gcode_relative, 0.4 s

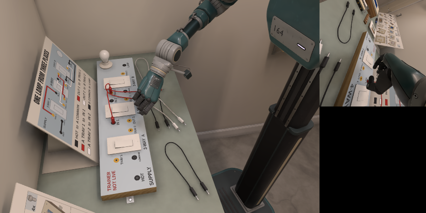R 417 -219 107, 52 -17 -84, 44 89 9, 13, tips 17 27 106, 17 67 108, 6 44 74, -10 40 66, -22 39 60. Base. Camera 609 394 787, -28 -63 -72, -92 39 1

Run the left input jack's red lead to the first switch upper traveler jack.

G91 G1 X-15.7 Y-19.9 Z-6.1 A4.8 B7.8 C5.3 S13.4
M100 (base) 0.1 0.0 0.0
